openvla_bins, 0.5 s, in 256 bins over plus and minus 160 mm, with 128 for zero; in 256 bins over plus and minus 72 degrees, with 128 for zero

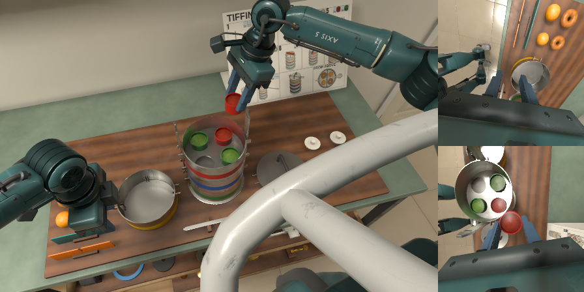R 40 -112 674, -26 64 72, -43 -75 51, 44. L -223 142 574, 2 55 84, -23 -81 54, 36. Base. Camera 748, -2 -55 -83

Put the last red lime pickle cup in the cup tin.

82 191 90 128 103 90 84 128 128 128 128 128 128 84 128 128 128
